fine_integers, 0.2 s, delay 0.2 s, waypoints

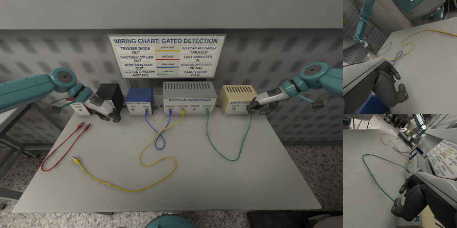R 551 -376 76, 1 -1 -100, 16 99 0, 8, tips 18 31 107, 18 63 108, 7 43 74. L 518 257 66, 10 -3 -99, 22 98 -1, 7, tips 17 -31 106, 18 -63 108, 6 -44 74. Base. Head 0 49. Camera 171 0 516, 65 0 -76, 0 -100 0
55097,-37586,7561,2451,31260,-76,755,1753,3077,10670,1764,6322,10807,652,4343,7395,51839,25719,6617,3339,30226,-306,711,1725,-3116,10633,1792,-6299,10762,615,-4354,7373,0,0,0,-2,8600

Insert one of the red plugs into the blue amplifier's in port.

55098,-37601,7528,2337,31234,9,706,1734,3054,10640,1782,6311,10766,650,4313,7402,51738,29448,6456,3944,30174,-206,731,1723,-3097,10636,1776,-6275,10747,608,-4366,7398,-14,-26,-1,0,8601
